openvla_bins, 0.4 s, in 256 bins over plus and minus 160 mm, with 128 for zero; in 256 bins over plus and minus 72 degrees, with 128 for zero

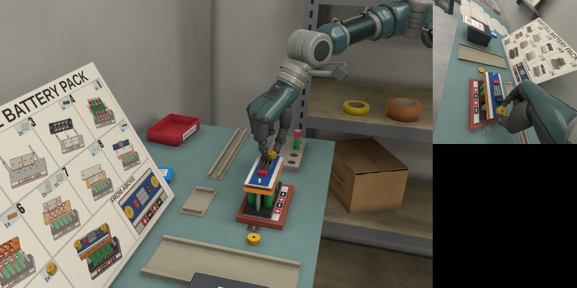R 113 12 920, 0 90 44, -81 26 -52, 8, tips 15 30 124, 15 61 126, 7 45 63, -10 43 56, -22 42 51. Base. Camera 517, 0 -90 -44

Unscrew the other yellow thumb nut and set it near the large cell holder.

129 128 129 128 66 97 0 128 126 129 128 129 129 128 128 128 128 128 128 128 128 128 128 128 128
